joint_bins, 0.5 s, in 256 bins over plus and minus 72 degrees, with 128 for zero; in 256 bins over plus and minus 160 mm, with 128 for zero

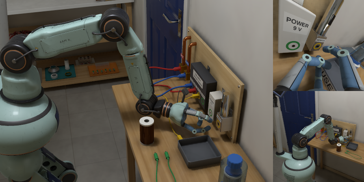R joints 22 61 100 21 -72 91, 589 -358 73, 73 -68 -10, -68 -73 -5, 29, tips 0 26 111, 18 11 146, -18 10 147. Torso joints 277. Base. Camera -37 -1307 920, 28 80 -53, 93 -35 -3

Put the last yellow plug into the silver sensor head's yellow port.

128 128 128 128 128 128 44 128 128 128 126 126 128 130 126 128 128 128 128 128
